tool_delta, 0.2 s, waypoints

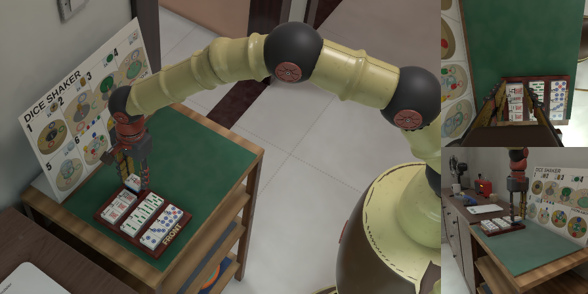R -158 1318 907, 0 100 0, 83 0 -55, 41. Camera 1396, 3 79 61, 100 -4 0

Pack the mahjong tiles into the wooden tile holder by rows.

R500500502500499500494
